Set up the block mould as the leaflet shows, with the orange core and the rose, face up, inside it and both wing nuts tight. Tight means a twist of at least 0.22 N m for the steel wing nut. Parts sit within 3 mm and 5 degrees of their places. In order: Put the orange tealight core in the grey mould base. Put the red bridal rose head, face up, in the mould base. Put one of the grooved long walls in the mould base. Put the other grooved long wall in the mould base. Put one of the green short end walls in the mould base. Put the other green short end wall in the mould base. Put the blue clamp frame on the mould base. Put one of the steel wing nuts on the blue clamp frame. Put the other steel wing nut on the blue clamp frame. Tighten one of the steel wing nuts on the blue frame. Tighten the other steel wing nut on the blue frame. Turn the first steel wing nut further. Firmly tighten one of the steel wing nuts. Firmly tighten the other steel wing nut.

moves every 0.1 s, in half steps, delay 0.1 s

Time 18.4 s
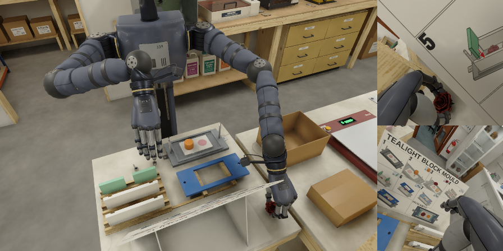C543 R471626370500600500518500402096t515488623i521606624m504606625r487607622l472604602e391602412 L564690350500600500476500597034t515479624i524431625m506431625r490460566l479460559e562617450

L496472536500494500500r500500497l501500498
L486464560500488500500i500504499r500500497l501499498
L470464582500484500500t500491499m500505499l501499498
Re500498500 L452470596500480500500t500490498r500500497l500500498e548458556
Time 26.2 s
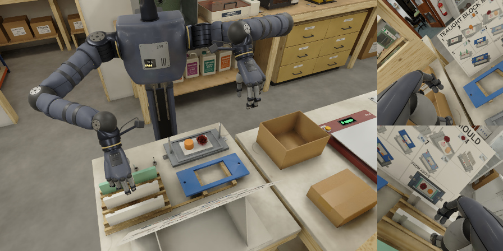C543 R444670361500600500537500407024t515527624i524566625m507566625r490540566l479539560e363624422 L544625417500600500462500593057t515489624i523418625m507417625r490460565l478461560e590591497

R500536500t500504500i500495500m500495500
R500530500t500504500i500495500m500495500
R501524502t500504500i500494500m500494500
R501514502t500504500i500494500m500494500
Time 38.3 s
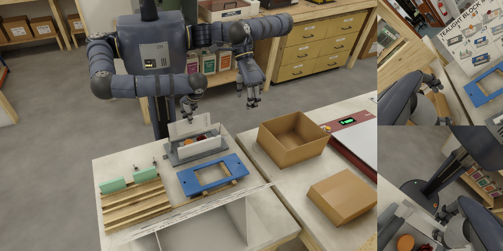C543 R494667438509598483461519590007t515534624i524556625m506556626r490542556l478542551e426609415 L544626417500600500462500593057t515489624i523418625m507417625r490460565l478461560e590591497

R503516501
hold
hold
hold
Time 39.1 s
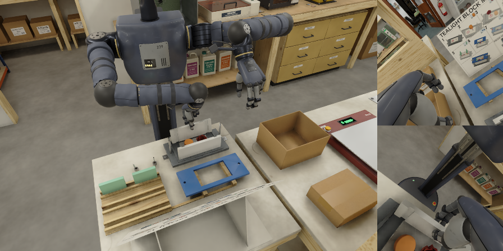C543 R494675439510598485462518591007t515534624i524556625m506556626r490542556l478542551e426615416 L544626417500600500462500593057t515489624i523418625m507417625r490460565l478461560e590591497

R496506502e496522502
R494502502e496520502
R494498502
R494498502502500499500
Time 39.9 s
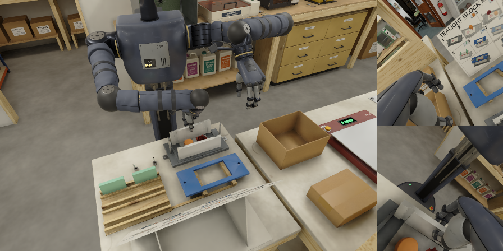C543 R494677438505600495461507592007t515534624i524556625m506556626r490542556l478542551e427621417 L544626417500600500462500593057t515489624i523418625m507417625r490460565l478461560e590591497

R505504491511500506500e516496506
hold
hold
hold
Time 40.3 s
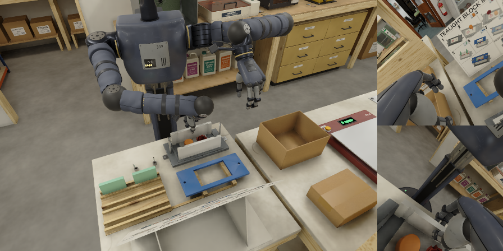C543 R495678437502600502461499592007t515534624i524556625m506556626r490542556l478542551e431622418 L544626417500600500462500593057t515489624i523418625m507417625r490460565l478461560e590591497

Rt500512496i498493497m500494497r499501500 Lt500495500i500504500m500504500
R501500497t500504499i499498499m500498499r500501500 Lt500487500i500512500m500512500
Rt500499500i500501500m500501500r500499500 Li500512500
R500496500t500498500i501502500m500502500r500499500 Lt500498500i500501500m500501500
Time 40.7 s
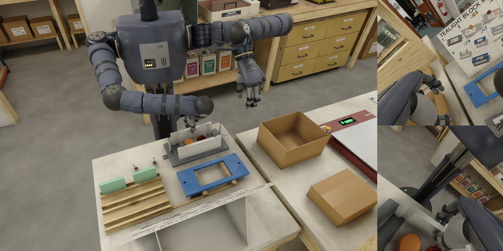C543 R495678437502600502461499592009t515533625i523557625m506557626r490543556l478542551e431622418 L544626417500600500462500593041t515481624i523426626m507425625r490460565l478461560e590591497

R498490501t500497500i500503500m500503500 Lt501497500i500501500m500501500r500499498l501500498
R495480498t500496500i500504500m500504500 L497500499t500501500r500499501l501500500
R482462488t500491500i500511500m500511500r500500503l500499504 L485506495t501497500i500505500m500504500r500499500l500500499
R464446476t500494500m500510499r500499504l500499503 L467512488t500498500i500503500r500500502l500500501e490484472
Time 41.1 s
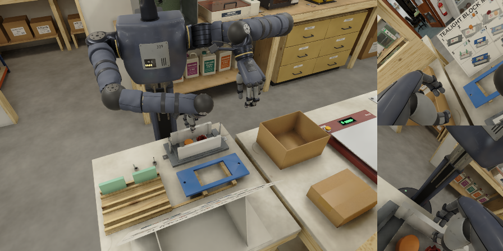C543 R494675436502600502461499592017t514529625i524561625m506561626r490542556l478542551e430620418 L544626416500600500462500593036t515478624i523428626m507428625r490460565l479461559e590591497

R438442461r500499507l501498506 L440522477t500497500r500501500
R415446447i500502500l500499503e421450473 L417530468t500496499i500502499m500502499r500500498l500500498
R401456440501500502500r500500504l500500503e412448476 L402538463t500499500i500501500m500501500r499500500l501500500
R397466435r500500502l500500502e408452482 L397540461i500499500r500500501l500500501
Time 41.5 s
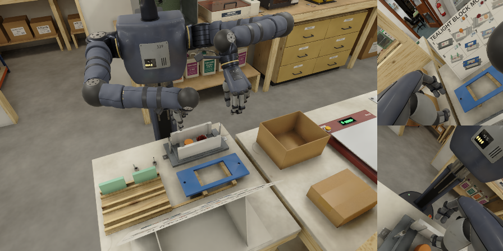C543 R480662427502600501461500592030t514524625i524569625m506570625r490541564l478539557e418612413 L529631411501600500462500593029t515475624i523432625m507430625r490460565l478461558e586587486

R397472435r500500502l501499502e412446492 L397542461
R397474435499502503500l501500501e413440500 L399542460i500499500
R397478435l501500501e420448506 L399542462
R396480433l500500501e427450511 L397542463
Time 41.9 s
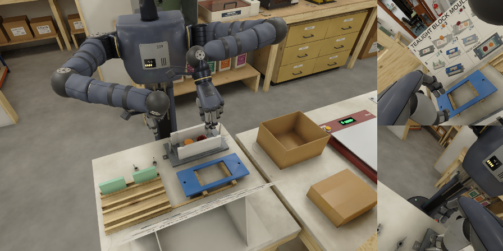C543 R457656413501600501462499593031t514524625i524569625m506570625r490541566l479539559e398600411 L507641402501600500462500593030t515476624i523430625m507430625r490460566l478461560e572584464

R394482434e435452515 L397542461
R394486434498500501500e442452518 L397544461
R394490434e449466517 L399544462
R396492433e452484516 L399546462
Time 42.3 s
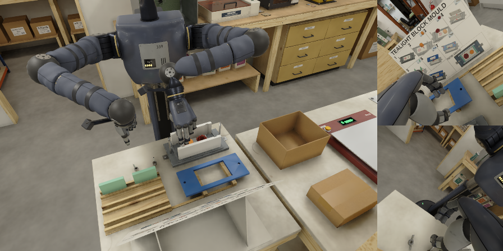C543 R433653398501600501462500593031t514524625i524569625m506570625r490541566l479539560e382590414 L484650394501600500462500593030t515476624i523430625m507430625r490460566l478461560e553587445

R396498433499500503500e462488514 L399548462
R396504433e472488512 L402550463
R403514439 L412550466499502503500
R414522445 L422548470
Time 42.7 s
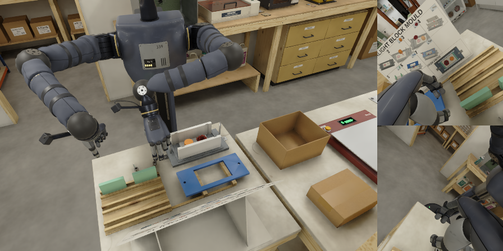C543 R410653384501600501462500593031t514524625i524569625m506570625r490541566l478539560e374587418 L462661386501600500462500593030t515476624i523430625m507430625r490460566l478461560e531594435

R440526460 L445540478
R466524475 L468528485
R487514490 L487514495
hold
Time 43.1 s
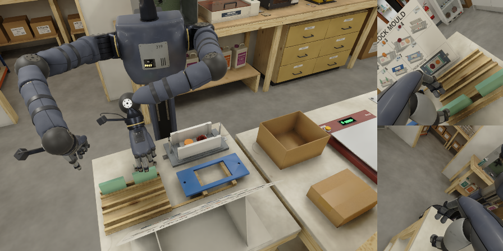C543 R398658376501600501462500593031t514524625i524569625m506570625r490541566l478539560e371591418 L451669382500600500463500593030t515476624i523430625m507430625r490460566l478461560e517601432

R501500502
hold
R500500500 L500502500t500496500i500504500m500504500e502512499
L500516500t500495500i500505500m500505500e499528498
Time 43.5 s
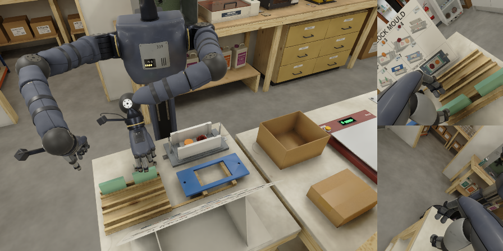C543 R398658377500600500462500593031t514524625i524569625m506570625r490541566l478539560e371591418 L451669382500600500463500593030t515476624i523431625m507430625r490460566l478461560e517602432

Re498504501 L503530501499498498500i500505500m500505500e500542500
L503534501t500496500i500505500m500505500e505550502
L501532502500500500500t500496500i500505500m500505500e503550503
L501528502t500496500i500505500m500505500e506542504
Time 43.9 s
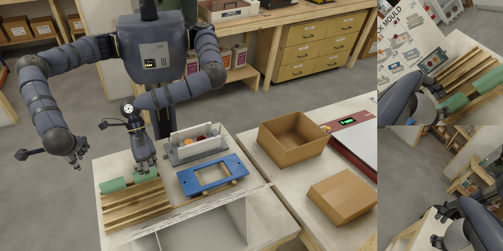C543 R398658377500600500462500593031t514524625i524569625m506570625r490541566l478539560e371592418 L451675382500600500462500593018t515470624i523437625m507437625r490460566l478461560e517610432

L501522502t500496500i500505500m500505500e503528503
L500514500t500496500i500505500m500505500e499524503
L500508500t500498500i500506500m500505500e499520503
Lt500497499i500502499m500501499
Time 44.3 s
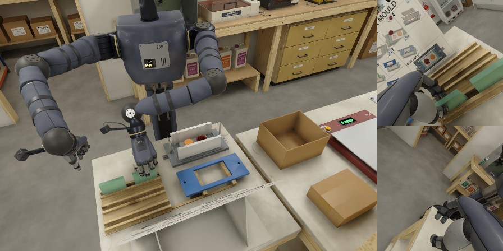C543 R398658377500600500462500593031t514524625i524569625m506570625r490541566l478539560e371592418 L452679382500600500462500593010t515467625i524443626m507442626r490460566l478461560e518617432

Lt501490497i499503498m499503498r500500498l501500498
L500502500t502483494i499505497m499505497r500500497
Li498507497m499506497r500500497l501500497
Li498508497m500507497r500500497
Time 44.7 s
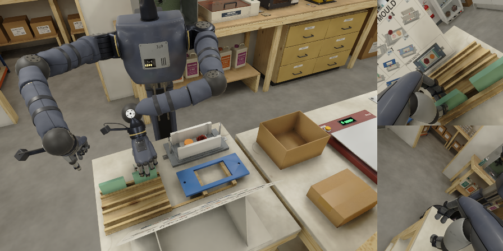C543 R398658377500600500462500593031t514524625i524569625m506570625r490541566l478539560e371592417 L452679382501600500462500593008t515465624i524443625m506443625r490460564l479461558e518618432

L503490501r500500497l501500497
L506476500500502500500r500500497
L523452499502510499500r500500497l500500498
L544436505504522500500t501486495r500499497l500500498
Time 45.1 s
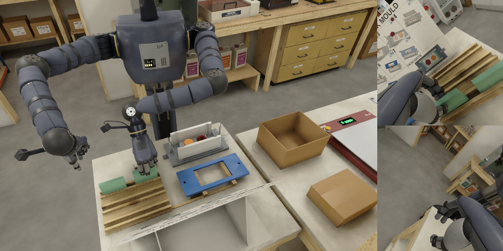C543 R398658377500600500462500593031t514524625i524569625m506570625r490541566l478539560e371592417 L453676382501600500464500593007t515465624i523443625m507443625r490460560l479461555e519617432

L568430521507538501500
L587432541509552501500r500499498l500499498e630452536
Re501496502 L596440557510562498500
L595450571510568498500
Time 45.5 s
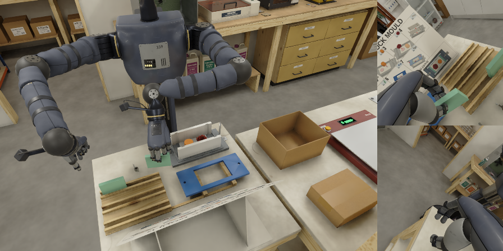C543 R398659377500600500462500593031t514524625i524569625m506570625r490541566l478539560e371592418 L468662388502600505495495600007t515465624i523443625m507443625r490459558l479460552e539608436

L589458577511570495500m499508496r499499499l500499499
L587466583510570493500
L583472584510570493500
L582478587510568493500m499507497r500498499l500499499
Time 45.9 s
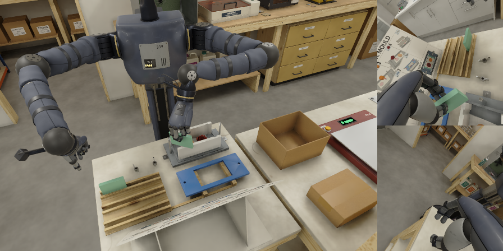C543 R398658377500600500462500593031t514524625i524569625m506570625r490541566l478539560e371591418 L488653405510599509545488589007t515465624i523443625m507443625r490458557l478459551e566603453

L580484588509568492500
L580496588507568491500
L570514579505562491500
L556530565505550491500
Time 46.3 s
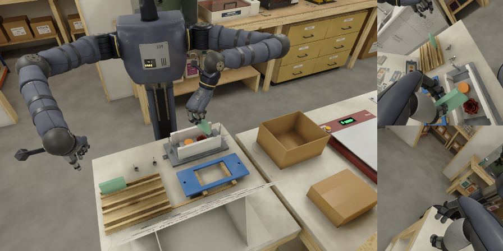C543 R398658377500600500462500593031t514524625i524569625m506570625r490541566l478539560e371591418 L506651424520598506581480556007t515465624i523443625m506443625r490457556l478458551e582603473

L535532542504532494500
L517528521503516497500e507502521
L505516507504506498500
hold
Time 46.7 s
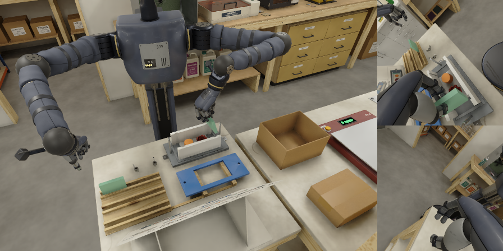C543 R398658377500600500462500593031t514524625i524569625m506570625r490541566l478539560e371591418 L513657432525597503590476537007t515465624i523443625m506443625r490457556l478458551e587606484

L500500500
hold
L501502502
L499510503500502500500
L498518501500504500500
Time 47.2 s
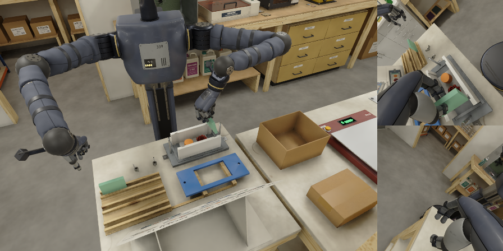C543 R398658377500600500462500593031t514524625i524569625m506570625r490541566l478539560e371591418 L513657432525597504590476537007t515465624i523443625m506443625r490457556l478458551e587606484

L498518501500504500500
L500512500
L499504503
L498502505503500501500
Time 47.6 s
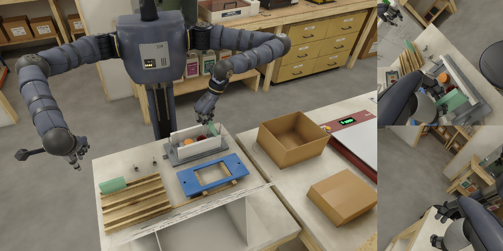C543 R398658377500600500462500593031t514524625i524569625m506570625r490541566l478539560e371591418 L513661432525597503591476535007t515465624i523443625m506443625r490457556l478458551e587607483

L499502503508498503500
L500504496510498504500
L499502492
L498502494502500504500
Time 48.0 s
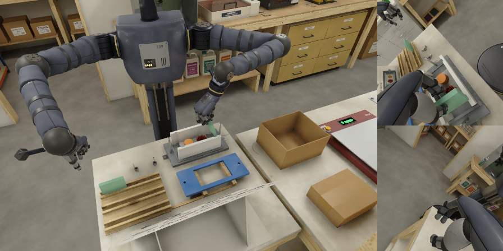C543 R398658377500600500462500593031t514524625i524569625m506570625r490541566l478539560e371591418 L513661432523597508591476534007t515465624i523443625m506443625r490457556l478458551e587608483

L504500500495500513500
L516502506490500524500
L524504510488500529500
L524508510488500529500
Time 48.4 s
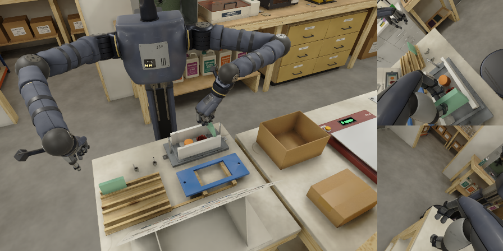C543 R398658376500600500462500593031t514524625i524569625m506570625r490541566l478539560e371591418 L514662431514599505593485535007t515465624i523443625m506443625r490457556l478458551e589609488

L515506505492500517500
hold
hold
hold
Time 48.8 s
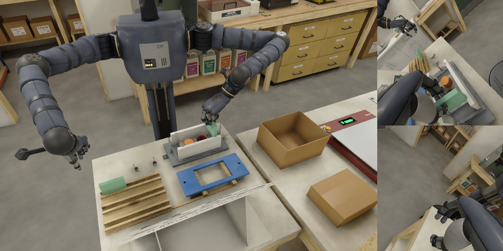C543 R398658377500600500462500593031t514524625i524569625m506570625r490541566l478539560e371591418 L516663432500600499594500535007t515465624i523443625m506443625r490457556l478458551e591611498

L500510500
L501522502
L501534502
L500538500
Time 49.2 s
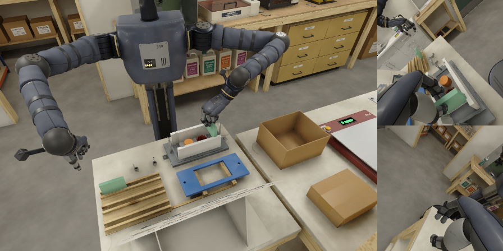C543 R398658377500600500462500593031t514524625i524569625m506570625r490541566l478539560e371591418 L516666433501600500594499535007t515465624i523443625m506443625r490457556l478458551e591611498

L500540500
L500536500
L500528500t500486496m500508496
L500520500
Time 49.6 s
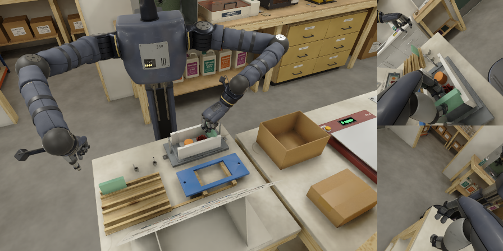C543 R398658377500600500462500593031t514524625i524569625m506570625r490541566l478539560e371591418 L516674432501600500594499535007t515465624i523443625m506443625r490457556l478458551e591614497

L500512500
L500506500
hold
hold
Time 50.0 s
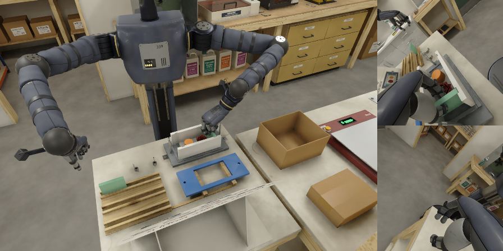C543 R398658377500600500462500593031t514524625i524569625m506570625r490541566l478539560e371591418 L516677432501600500594499535007t515465624i523443625m507443625r490457556l478458551e591615497

R516504496 Lt500493498i500504499m500504499
R534508492 L500500500t501500500i500501500m500501500
R560514488 L500498500t500501500i500498500m500499500
R579522482498502501500 L500496500t500502500i499497500m500497500
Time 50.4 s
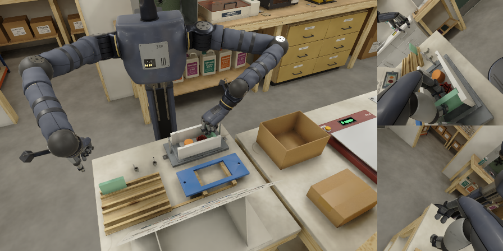C543 R403660375500600500462500593031t514524625i524569625m506570625r490541566l478539560e374592416 L516677432501600500594499535009t515466625i524442626m507442625r490457556l478458551e591615497

R585530481 L502490499t500503500i500496500m500496500
R580534484 L503480501t500507500i500492500m500492500r500501502l500501501
R558530488 L508456503500498500500t500511500i500488500m500488500r500504504l501503503
R534524492 L515432505500496500500i500490500r500501505l500501504
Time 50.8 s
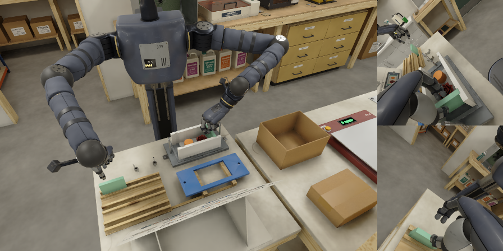C543 R421666371500600500463500593031t514524625i524569625m506570625r490541566l478539560e390598412 L517674432501600500594499535021t515472625i523435625m507436625r490458557l478459551e591614497

R514512496 L532414508500492500500t500506500r500501503l501501503
L549406514500488500500r500499504l501501505
L571410518500484500500m499499500
L587422520501482502500r500499503l500500504
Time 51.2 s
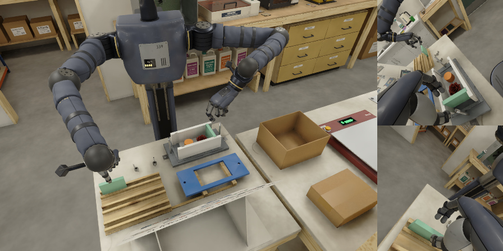C543 R423669371500600500463500593031t514524625i524569625m506570625r490541566l478539560e396601411 L525655434501600499591500542037t515479625i523427625m507428625r490459562l479461557e593609506

L598436521503478501500r500500502
L603448524502476499500
L603464522500476500500r500501501
L594480521500478500500r500501501
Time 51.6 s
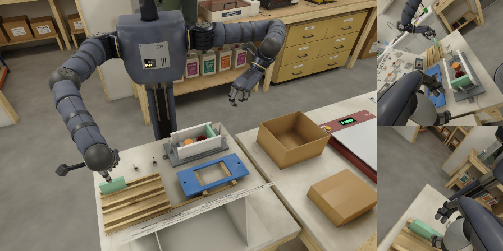C543 R424668371500600500463500593031t514524625i524569625m506570625r490541566l478539560e396601411 L547641439500600499582500557037t515479625i523427625m506427625r490459565l478461559e593606523

L570494516502484499500
L543504510502490499500
L520506502e500504506
Le502506499
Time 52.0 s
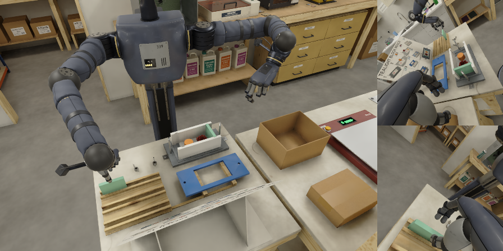C543 R424668371500600499463500593031t514524625i524569625m506570625r490541566l478539560e396601411 L560641442500600500576500565037t515479625i523427625m506427625r490460566l478461560e591605532

hold
hold
R500516500t501505500i500496500m500496500
R500534500t501506500i500495500
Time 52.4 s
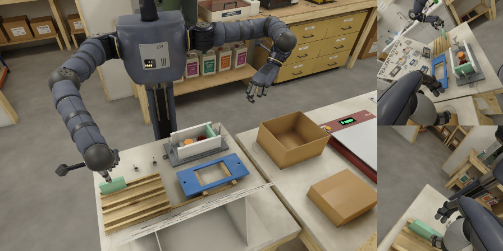C543 R424669371500600499463501593030t514524625i524569625m506570625r490541566l478539560e395601411 L561641442500600500576500565037t515479625i523427625m506427625r490460566l478461560e591605532

R498540501t500506500i500495500m500496500
R498536501500498500500t500505500i500495500m500495500
R500530500t500505500i500495500
R500522500500500500500t500505500i500495500m500495500
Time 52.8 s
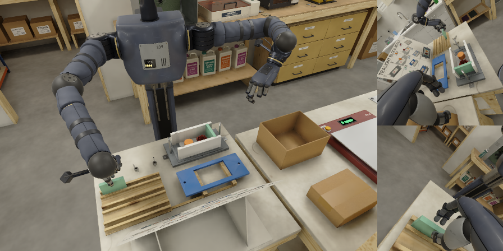C543 R423677371500600500462500593017t515532625i524563625m506563625r490541566l478539560e397605411 L561641442500600500576500565037t515479625i523427625m506427625r490460566l478461560e591605532

R498514501t500505500i500495500m500495500
R498508501t500505500i500495500m500495500
R500504500t500500499i499500500m500495500
Rt501507498i499497499m500499499
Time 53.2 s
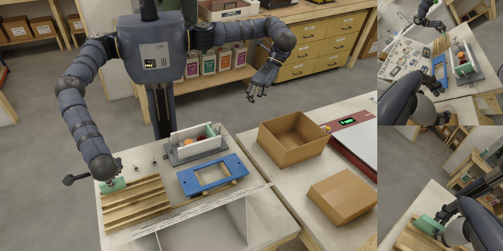C543 R423680371500600500463500593009t515535625i524558626m506559626r490541566l478539560e397608411 L561641442500600500576500565037t515479625i523427625m506427625r490460566l478461560e591605532

Rt501514496i499494498m500497498r500500497l501500498
R500502500t502519494i499492497m500495497
Rt501516494m500493497r500500497l501500497
Rt501516494i498490496m500492496r500500497l501500497
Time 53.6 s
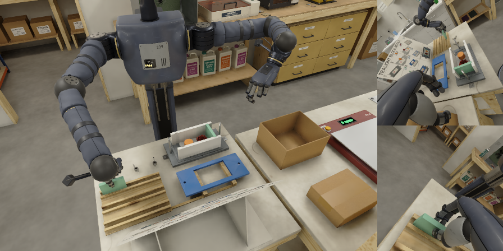C543 R423680371500600500463500593007t515537625i524559626m506559625r490541563l479539558e397608411 L561641442500600500576500565037t515479625i523427625m506427625r490460566l478461560e591605532

R500496500i498490497r500500497
R501484502r500500497l500500498
R510466509500492500500i498491497r500500497l500500498
R525446522497478499500e490448502
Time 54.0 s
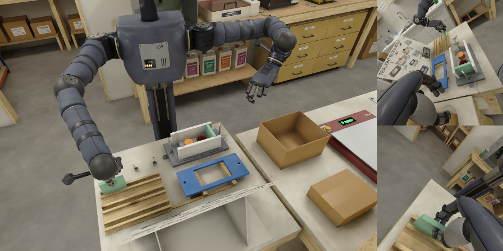C543 R424678371500600500462500592007t515536624i524558626m507559625r490540560l479539555e397607411 L561641442500600500576500565037t515479625i523427625m506427625r490460566l478461560e591605532

R545432540496464495500r500501497l500501498
R565428555495450493500
R578434567494438492500
R582440570496434491500t502516494r499501499l500501499
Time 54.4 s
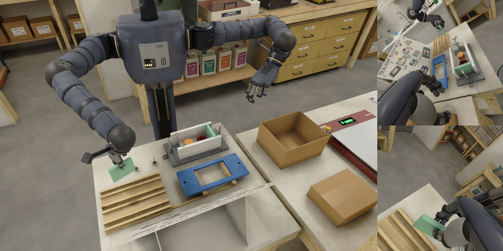C543 R435664380504600496435505576007t515536624i524558626m507559625r490541557l479540552e395594412 L561641442500600500576500565037t515479625i523427625m506427625r490460566l478461560e591605533

R582446572498432490500
R583452569498432490500
R583458569500432489500r500502499l500501499e540460513
R583466569502432488500
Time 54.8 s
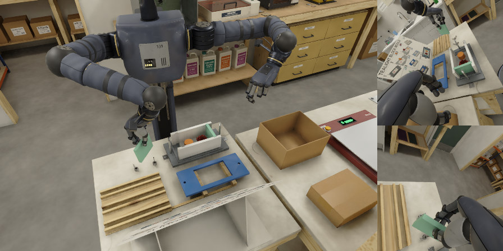C543 R454652396513599498407513534007t515536624i524558626m507559625r490542556l478541552e400584414 L561641442500600500576500565037t515479625i523427625m506427625r490460566l478461560e591605533

R583476569502434488500
R583490567502434490500
R573510560504440490500
R560534550505450491500
